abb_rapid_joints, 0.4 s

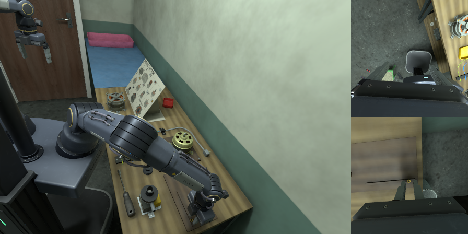R joints -40 -50 -126 77 -43 54 -23, -114 -681 50, -1 0 -100, -87 -49 0, 20. L joints -23 6 -8 102 -19 78 19, 380 201 341, 0 0 -100, 0 -100 0, 110. Torso joints 560. Base. Camera -442 -504 780, 79 -4 -61, 9 -98 18
T_ROB_R: MoveAbsJ [-39.5,-49.7,-125.7,76.8,-42.9,53.5,-22.8], vmax, fine, tool0;
T_ROB_R: g_MoveTo 19.8;
T_ROB_L: MoveAbsJ [-22.7,6.0,-8.4,102.4,-19.0,77.5,19.4], vmax, fine, tool0;
T_ROB_L: g_MoveTo 110.0;
Set_torso [560.1];
Set_base [0.0,0.0,0.0];

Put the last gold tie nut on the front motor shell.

T_ROB_R: MoveAbsJ [-39.3,-49.4,-125.6,77.6,-42.9,53.0,-22.4], vmax, fine, tool0;
